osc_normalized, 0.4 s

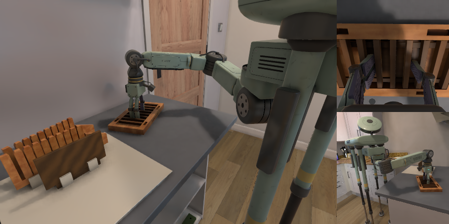R 682 194 27, 0 1 -100, 67 -74 -1, 75. Base. Camera -27 477 379, 77 -48 -42, -54 -84 -2

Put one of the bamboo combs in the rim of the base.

[-0.010, 0.015, 0.117, 0.000, 0.000, 0.000, -0.24, 0.000, 0.000, 0.000]
